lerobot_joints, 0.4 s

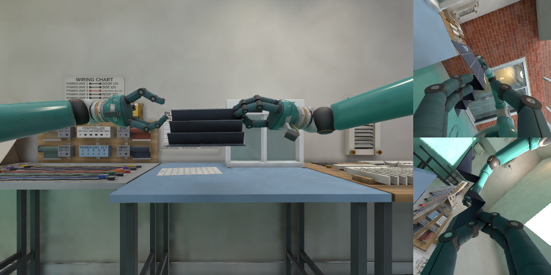R joints 103 66 -83 73 18 67 25, 595 -86 1048, -7 99 9, -75 -11 65, 0, tips 0 -3 143, 12 2 145, -12 2 145. L joints 80 51 -22 62 -37 78 -95, 627 129 1058, -1 -100 2, -37 2 93, 32, tips 0 25 145, 12 -24 146, -12 -24 147. Torso joints 385. Base. Head 0 0. Camera 186 0 982, 100 0 0, 0 -100 0
{"right_j1.pos": 102.8, "right_j2.pos": 66.3, "right_j3.pos": -83.4, "right_j4.pos": 72.8, "right_j5.pos": 18.0, "right_j6.pos": 66.9, "right_j7.pos": 24.6, "right_grip.pos": 0, "right_thumb_x.pos": 0.0, "right_thumb_y.pos": -2.5, "right_thumb_z.pos": 143.4, "right_index_x.pos": 11.5, "right_index_y.pos": 2.2, "right_index_z.pos": 144.9, "right_middle_x.pos": -11.5, "right_middle_y.pos": 2.2, "right_middle_z.pos": 145.3, "left_j1.pos": 80.0, "left_j2.pos": 50.9, "left_j3.pos": -21.9, "left_j4.pos": 62.0, "left_j5.pos": -36.8, "left_j6.pos": 77.6, "left_j7.pos": -94.7, "left_grip.pos": 25, "left_thumb_x.pos": 0.0, "left_thumb_y.pos": 25.0, "left_thumb_z.pos": 145.2, "left_index_x.pos": 11.5, "left_index_y.pos": -23.9, "left_index_z.pos": 146.5, "left_middle_x.pos": -11.5, "left_middle_y.pos": -23.8, "left_middle_z.pos": 146.6, "t1.pos": 385.5, "forward.pos": 0.0, "left.pos": 0.0, "turn_left.pos": 0.0, "pan.pos": -0.1, "tilt.pos": 0.1}

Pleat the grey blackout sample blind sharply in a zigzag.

{"right_j1.pos": 102.8, "right_j2.pos": 66.3, "right_j3.pos": -83.4, "right_j4.pos": 72.8, "right_j5.pos": 18.0, "right_j6.pos": 66.9, "right_j7.pos": 24.6, "right_grip.pos": 0, "right_thumb_x.pos": 0.0, "right_thumb_y.pos": 21.3, "right_thumb_z.pos": 127.5, "right_index_x.pos": 11.5, "right_index_y.pos": -17.2, "right_index_z.pos": 134.0, "right_middle_x.pos": -11.5, "right_middle_y.pos": -17.3, "right_middle_z.pos": 134.3, "left_j1.pos": 78.3, "left_j2.pos": 45.9, "left_j3.pos": -22.0, "left_j4.pos": 57.5, "left_j5.pos": -29.4, "left_j6.pos": 76.7, "left_j7.pos": -82.4, "left_grip.pos": 18, "left_thumb_x.pos": 0.0, "left_thumb_y.pos": 21.0, "left_thumb_z.pos": 145.2, "left_index_x.pos": 11.5, "left_index_y.pos": -19.4, "left_index_z.pos": 146.5, "left_middle_x.pos": -11.5, "left_middle_y.pos": -19.3, "left_middle_z.pos": 146.6, "t1.pos": 385.4, "forward.pos": 0.1, "left.pos": 0.0, "turn_left.pos": 0.0, "pan.pos": -0.1, "tilt.pos": 0.1}
